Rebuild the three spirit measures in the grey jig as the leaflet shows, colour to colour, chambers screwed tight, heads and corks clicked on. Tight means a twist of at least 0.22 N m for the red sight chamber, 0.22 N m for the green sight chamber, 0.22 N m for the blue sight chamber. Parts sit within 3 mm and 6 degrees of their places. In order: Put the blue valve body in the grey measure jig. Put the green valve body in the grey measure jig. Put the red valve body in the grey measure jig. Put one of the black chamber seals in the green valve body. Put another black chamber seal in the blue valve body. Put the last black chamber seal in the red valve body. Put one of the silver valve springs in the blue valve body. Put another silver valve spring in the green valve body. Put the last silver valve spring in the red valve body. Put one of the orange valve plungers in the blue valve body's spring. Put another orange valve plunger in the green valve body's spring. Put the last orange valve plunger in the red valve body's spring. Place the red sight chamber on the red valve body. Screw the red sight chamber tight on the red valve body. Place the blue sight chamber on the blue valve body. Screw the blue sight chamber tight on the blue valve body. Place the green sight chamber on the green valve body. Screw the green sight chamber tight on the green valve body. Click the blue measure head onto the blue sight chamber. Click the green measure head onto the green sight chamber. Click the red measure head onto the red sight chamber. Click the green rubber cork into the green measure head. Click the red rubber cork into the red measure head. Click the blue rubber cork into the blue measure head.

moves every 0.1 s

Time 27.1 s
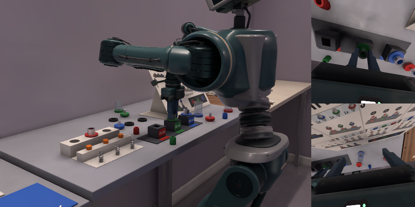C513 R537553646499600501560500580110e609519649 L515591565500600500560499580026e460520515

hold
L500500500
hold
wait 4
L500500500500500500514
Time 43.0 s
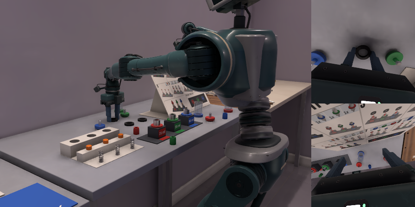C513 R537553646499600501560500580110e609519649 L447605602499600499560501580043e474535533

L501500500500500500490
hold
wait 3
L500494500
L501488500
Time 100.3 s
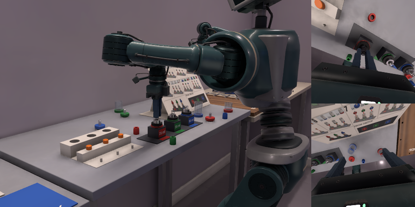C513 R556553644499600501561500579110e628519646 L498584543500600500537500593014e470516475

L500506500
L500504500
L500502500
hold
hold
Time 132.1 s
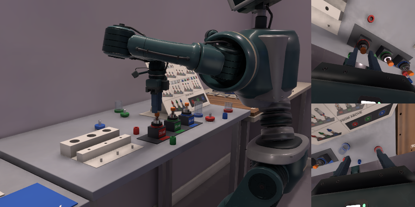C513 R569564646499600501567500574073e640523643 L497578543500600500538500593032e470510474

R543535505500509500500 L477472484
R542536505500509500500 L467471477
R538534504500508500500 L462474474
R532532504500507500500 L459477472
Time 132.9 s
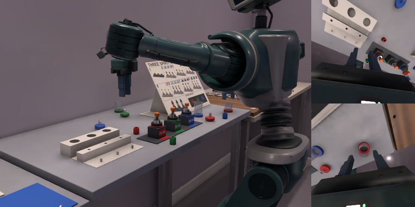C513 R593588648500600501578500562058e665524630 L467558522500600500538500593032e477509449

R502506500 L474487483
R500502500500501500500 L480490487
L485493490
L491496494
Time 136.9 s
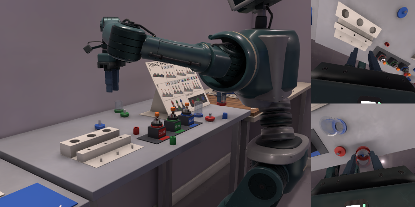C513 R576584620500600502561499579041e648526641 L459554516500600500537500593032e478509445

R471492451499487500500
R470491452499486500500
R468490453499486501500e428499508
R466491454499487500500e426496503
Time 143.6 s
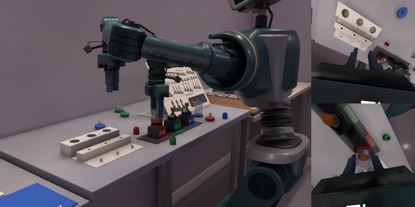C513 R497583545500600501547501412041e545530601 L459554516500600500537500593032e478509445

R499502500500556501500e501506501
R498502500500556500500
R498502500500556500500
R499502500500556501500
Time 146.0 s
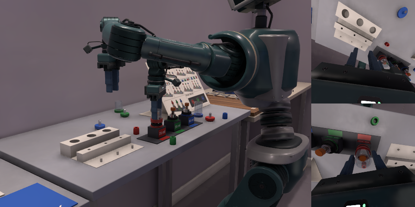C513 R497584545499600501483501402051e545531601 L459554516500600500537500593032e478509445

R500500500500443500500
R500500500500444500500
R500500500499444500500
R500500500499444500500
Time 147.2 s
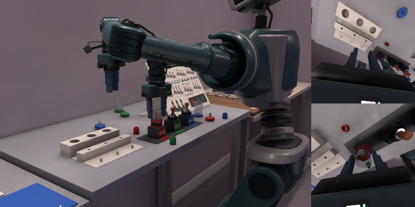C513 R497584545499600501575500566051e545528601 L459554516500600500537500593032e478509445

R500499500500444500500e500501500
R500500500500444500500
R500500500500443500500 L500500500
R500500500500443500500
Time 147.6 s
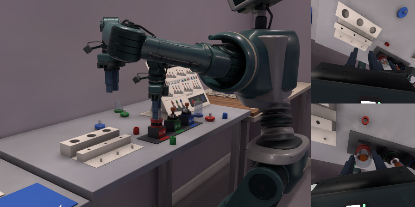C513 R497583545499600501505499600051e545528601 L459554516500600500537500593032e478510445

R500500500500443500500
R500500500500447500500
R500500500500466500500
hold
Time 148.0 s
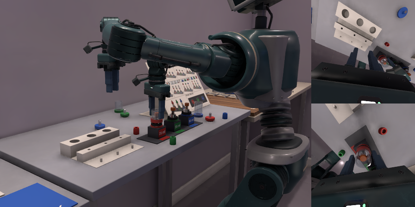C513 R497583545499600501440499580051e545527602 L459554516500600500537500593032e478510445

hold
R500500500500500500460
R500500500500500500460
R500500500500500500460
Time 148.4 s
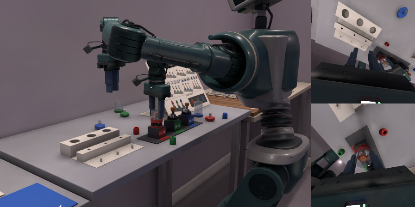C513 R497584545499600501438499578040e545527602 L459554516500600500537500593032e478510445

R500500500500500500490
R500500500500500500490
R500500500500500500490
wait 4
R500500500500523500500
R500500500500546500500
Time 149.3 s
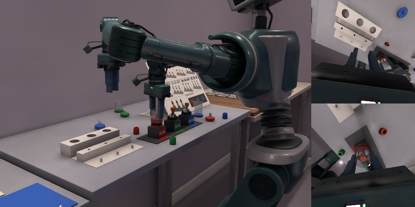C513 R497584545499600501447499585040e545527602 L459554516500600500537500593032e478510445

R499500499500556500500
R499500499500556500500
R500500499500556500500
R500500500500557500500e501506501
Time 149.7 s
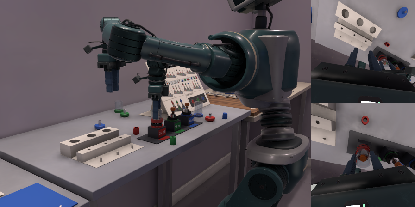C513 R497584545500600501525499597040e545527601 L459554516500600500537500593032e478510445

R500500499499557500500
R500500499499557500500
R500500499500556501500
R500500499500558500500
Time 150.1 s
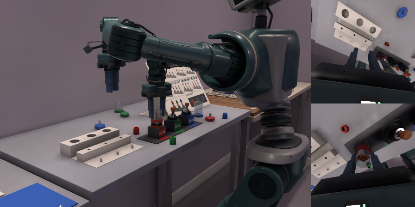C513 R497584545499600501588500548040e545529601 L459554516500600500537500593032e478509445

R499500499499557500500
R499500499499557500500
R499500499500557501500
R499500499500557501500
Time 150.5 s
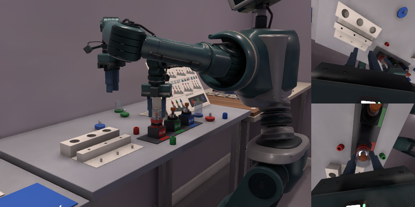C513 R497584545500600501595501468040e545529601 L459554516500600500537500593032e478509445

R499500499499556501500
R499500499499556501500
R499500499499556500500
R499500499500557500500
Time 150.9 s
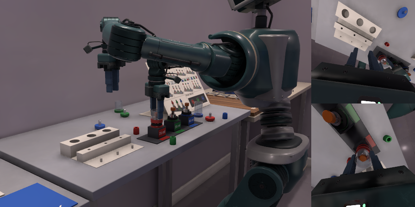C513 R497584545500600501542501409040e545530601 L459554516500600500537500593032e478509445

R499500499500557501500
R499500499500558501500
R499500499499557501500e501507501
R499500499499557500500
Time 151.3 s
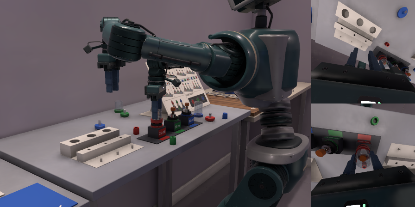C513 R497584545500600501462501407040e545531601 L459554516500600500537500593032e478510445

R499500500499557500500
R499499499500557500500
R499499499500557501500
R499500499500556501500
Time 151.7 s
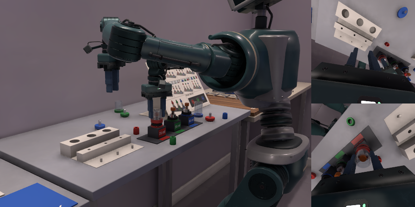C513 R497584545500600501407500464040e546533601 L459554516500600500537500593032e478510445

R499500500499557501500
R499500500499553500514
R499499500500535500511
R499499500500513500500
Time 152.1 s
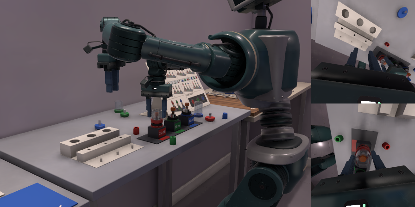C513 R497584544500600501405500532051e546534601 L459554516500600500537500593032e478510445

R500500500
R500501500500497500500
R500500500500477500500
R500500500500456500500
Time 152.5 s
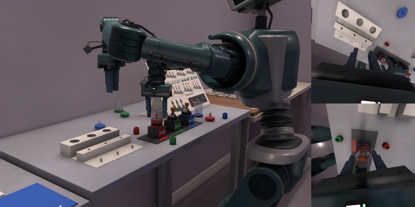C513 R497584544500600501403500523051e546534601 L459554516500600500537500593032e478510445

R500500501500445501500
R500500500500444500500
R500500500500443500500
R500500500500444500500
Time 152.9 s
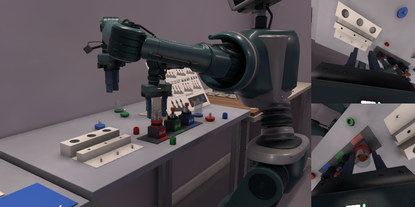C513 R497584544500600501411500455051e545532601 L459554516500600500537500593032e478510445

R500500501500443500500
R500500500500442500500
R500500499500443500500
R500500500500443500500
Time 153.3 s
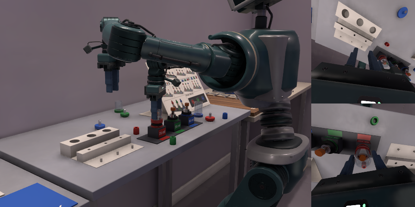C513 R497584544500600501482501402051e545531601 L459554516500600500537500593032e478510445

R500500500500444500500
R500500500500444500500
R500500500500443500500
R500500500499443500500
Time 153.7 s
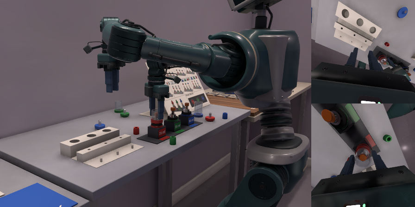C513 R497584544499600501551501414051e545529601 L459554516500600500537500593032e478510445

R500500500499443500500
R500500500500444500500
R500500500500444500500
R500500500500443500500
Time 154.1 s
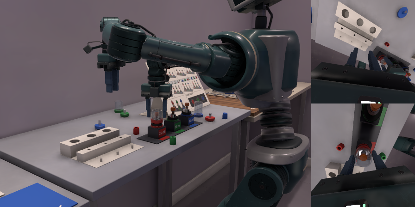C513 R497584544500600501599501488051e545528601 L459554516500600500537500593032e478510445

R500500501500444500500
R500500500500443500500
R500500500500443500500
R500500500500443500500
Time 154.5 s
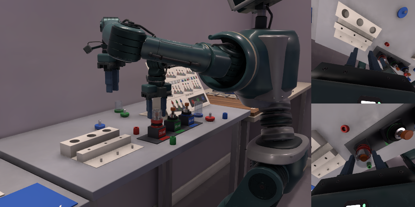C513 R497584545499600501583500556051e545528601 L459554516500600500537500593032e478510445

R500500500500443500500
R500500500500443500500
R500500500500444500500
R501500500500443500500
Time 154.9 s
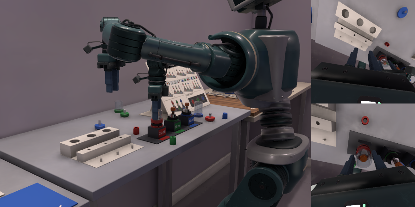C513 R497584545499600501516499599051e545527601 L459554516500600500537500593032e478510445

R500500500500443500500
R500500500500446500500
R500500500500465500500
hold
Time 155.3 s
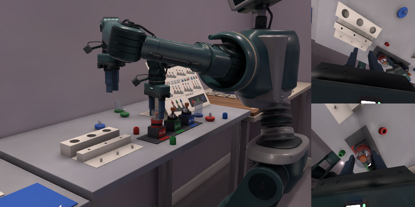C513 R497584545499600501440499580051e545527602 L459554516500600500537500593032e478510445

R500500500500498500500
R500500500500500500460
R500500500500500500460
R500500500500500500460
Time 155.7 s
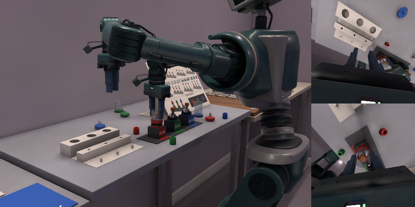C513 R497584545499600501439499579042e545527602 L459554516500600500537500593032e478510445

R500500500500500500490
R500500500500501500490
R500500500500501500490
R500500500500500500500
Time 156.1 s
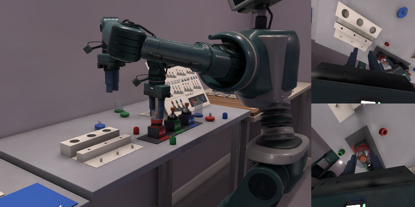C513 R497584545499600501439499579041e545527602 L459554516500600500537500593032e478510445

hold
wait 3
R500500500500523500500
R500500500500545500500e501504501
R500500500500556500500
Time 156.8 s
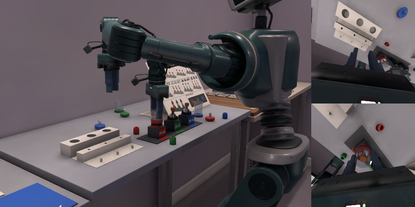C513 R497584545499600501465499594041e545527602 L459554516500600500537500593032e478509445

R500500500500557500500
R500500499500557500500
R500500499500557500500
R500500499499556500500
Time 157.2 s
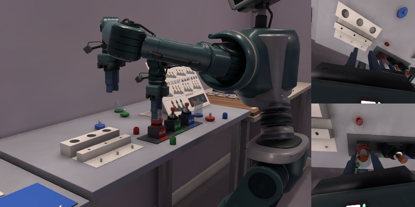C513 R497584545499600501536499593041e545528601 L459554516500600500537500593032e478509445

R500500499499557500500
R500500499499557500500
R500500499499557500500
R500500499499557500500
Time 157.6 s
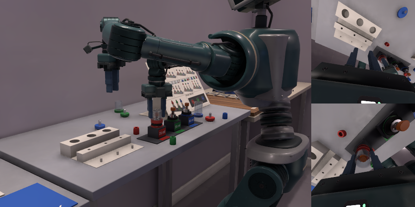C513 R497584545499600501596500529041e545528601 L459554516500600500537500593032e478509445

R500500498499557500500
R499500498500557500500
R499500498500556500500e500506499
R499500499499557501500
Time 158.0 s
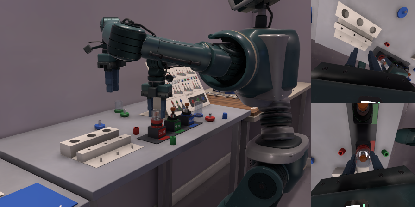C513 R497584545500600502587501450041e545529601 L459554516500600500537500593032e478509445

R499500499499557501500
R499500499499557501500
R499500499500557501500
R499500499500558501500
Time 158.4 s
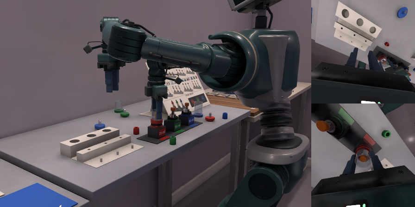C513 R497584545500600501523501403041e545531601 L459554516500600500537500593032e478510445

R499500499500557501500
R499500499499556501500
R499500500499557501500
R499500500500557500500
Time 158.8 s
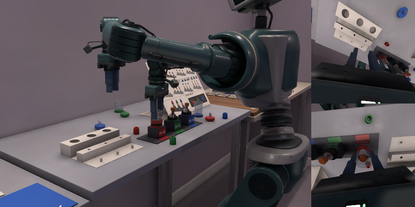C513 R497584545499600501444500417041e546532601 L459554516500600500537500593032e478510445

R499500500500557500500e501507500
R499500500500556500500
R499500500500557501500
R499500500500557500500
